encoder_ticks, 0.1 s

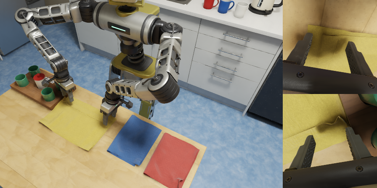R joints 86 54 -117 125 -114 66 89, 330 -202 848, 5 0 -100, -20 -98 -1, 55. L joints 90 24 -126 122 -125 58 21, 325 66 834, 18 -10 -98, 98 1 18, 60. Torso joints 446. Base. Camera 807 524 1691, -60 -35 -72, -51 86 1
3022,2660,714,3471,748,2802,3061,55,3067,2325,617,3438,626,2710,2282,60,446,0,0,2048

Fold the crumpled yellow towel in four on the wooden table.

3032,2630,722,3432,797,2805,2977,55,3080,2302,638,3379,784,2689,2179,60,446,0,0,2048
